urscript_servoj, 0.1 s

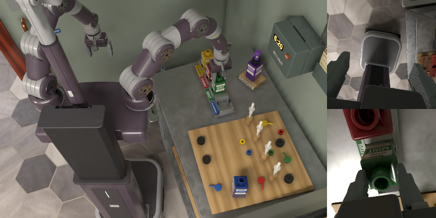R joints 52 46 27 79 0 28 -68, 327 -531 144, 0 0 -100, 27 -96 0, 46. L joints -22 29 20 103 0 28 22, 411 47 244, 0 0 -100, 0 -100 0, 94. Torso joints 847. Base. Camera -732 -400 1511, 54 8 -84, 3 -100 -8
servoj([0.9096, 0.8084, 0.4691, 1.3823, 0.0016, 0.4828, -1.1895]) # right
rq_move(131) # right
servoj([-0.3827, 0.5000, 0.3446, 1.8006, -0.0007, 0.4971, 0.3831]) # left
rq_move(0) # left
set_torso([0.847])
set_base([0.000, 0.000, 0.0000])

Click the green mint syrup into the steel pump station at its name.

servoj([0.9103, 0.8135, 0.4664, 1.3769, 0.0014, 0.4883, -1.1900]) # right
rq_move(61) # right
servoj([-0.3835, 0.5007, 0.3443, 1.7996, -0.0010, 0.4980, 0.3843]) # left
set_base([0.000, 0.000, -0.0004])
